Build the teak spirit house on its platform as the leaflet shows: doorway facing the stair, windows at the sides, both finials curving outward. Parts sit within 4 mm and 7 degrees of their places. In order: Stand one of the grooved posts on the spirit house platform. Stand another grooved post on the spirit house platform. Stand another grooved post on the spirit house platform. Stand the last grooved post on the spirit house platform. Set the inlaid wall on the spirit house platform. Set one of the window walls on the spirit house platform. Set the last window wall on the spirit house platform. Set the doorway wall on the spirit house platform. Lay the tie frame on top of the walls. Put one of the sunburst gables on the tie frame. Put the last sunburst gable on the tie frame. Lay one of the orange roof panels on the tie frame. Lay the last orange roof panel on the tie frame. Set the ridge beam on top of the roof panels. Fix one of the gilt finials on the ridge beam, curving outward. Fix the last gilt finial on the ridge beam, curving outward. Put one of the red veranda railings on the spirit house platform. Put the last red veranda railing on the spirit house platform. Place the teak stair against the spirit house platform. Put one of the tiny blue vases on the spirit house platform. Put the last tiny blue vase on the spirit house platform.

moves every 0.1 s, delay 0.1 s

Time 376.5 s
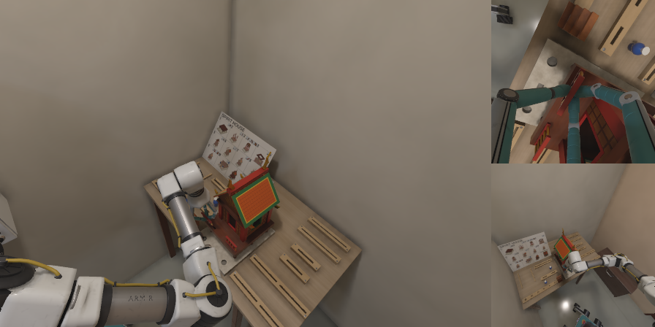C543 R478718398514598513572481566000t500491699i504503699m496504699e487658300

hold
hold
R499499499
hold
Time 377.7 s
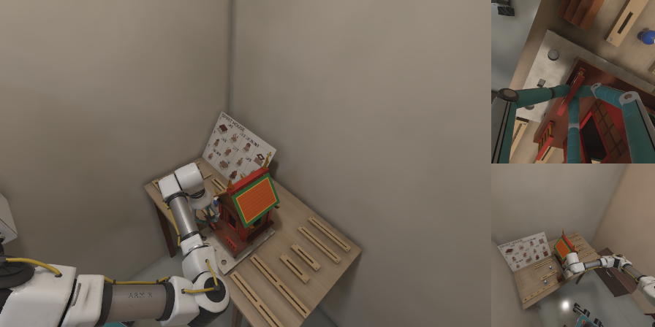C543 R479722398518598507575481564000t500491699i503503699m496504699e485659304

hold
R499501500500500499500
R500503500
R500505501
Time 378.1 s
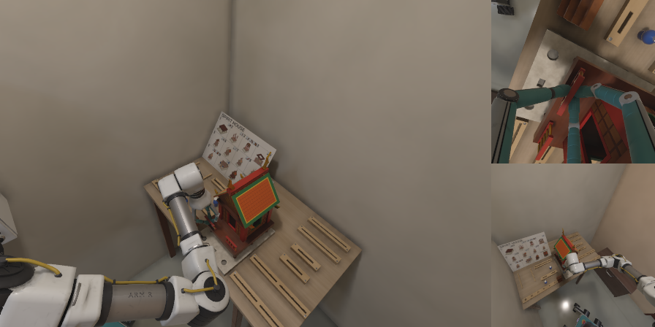C543 R479722398519598507575481564000t500491699i503503699m496504699e485660305

R500504501t500507498
R501502502
R502501503
R504501504m507494497
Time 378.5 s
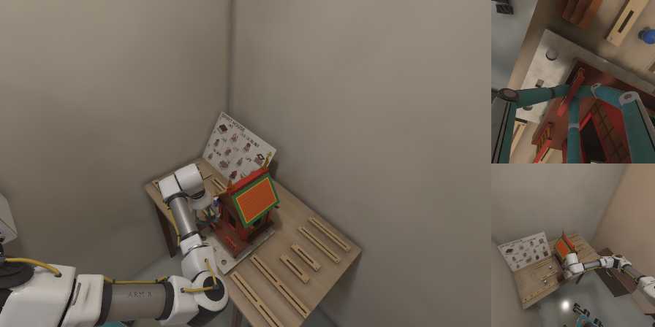C543 R480723399519598507575481564000t500490699i504502699m496504699e485660305

R504501505
R504503504
R502504502
R500506500
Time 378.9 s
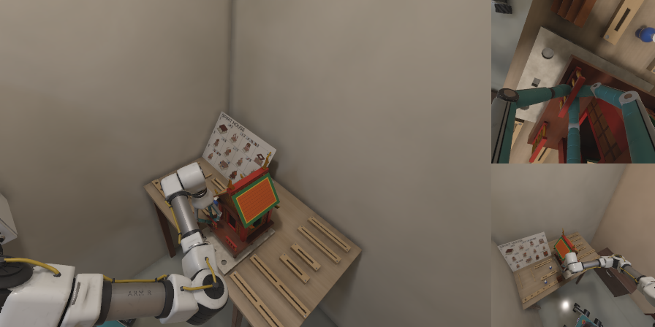C543 R481723400519598507575481564001t500490699i504502699m495504700e485660306

R499507499
hold
hold
hold
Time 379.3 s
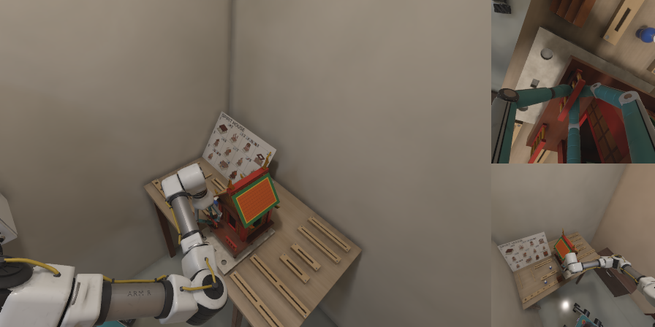C543 R481724401519598507575480564001t500491699i504502699m495504700e485660306

hold
R499499498
R498495498500501500500
R497495497500502500500
R496495498501503500500t500506498i493497497m508494496
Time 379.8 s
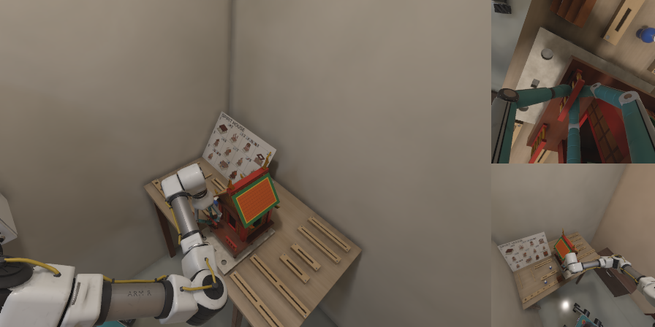C543 R481724400519598507575481563000t500491699i503501699m495504700e485660306

R495497498t500504499i495498498m507495497
hold
hold
Rt500505498m506495497
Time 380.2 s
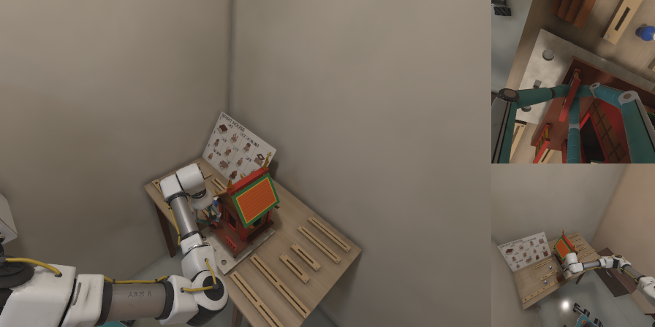C543 R480723400519598507577480561001t500491700i503501699m495505700e485661305

hold
hold
R498498499500504501500
R498498499501508501500
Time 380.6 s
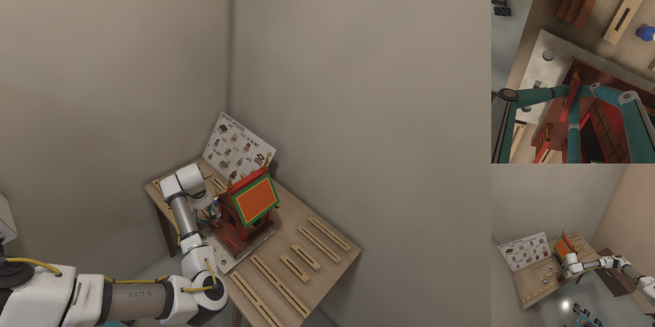C543 R480723400519598507577480561000t500491699i503501699m495505700e484661306

R497498499502511501500m507495497
R497499499502511500500
hold
hold
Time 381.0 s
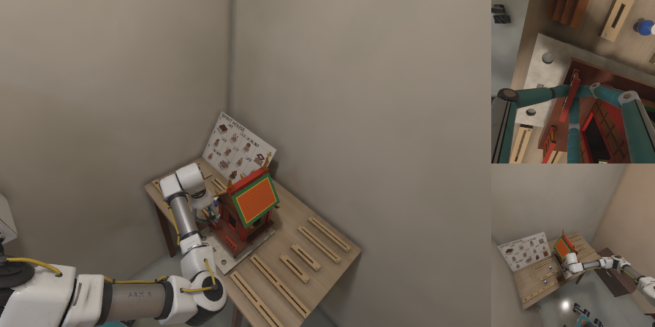C543 R479723400519598507583480552000t500491699i503501699m495505700e483662306

hold
hold
R499500499500501500500
R500502500
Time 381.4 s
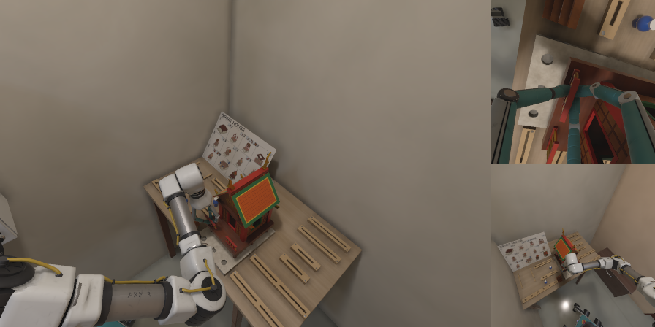C543 R479723400519598507584480550000t500491699i503501699m495505700e483662306

R500504500
R500504500500501500500
R501503501
R502502502
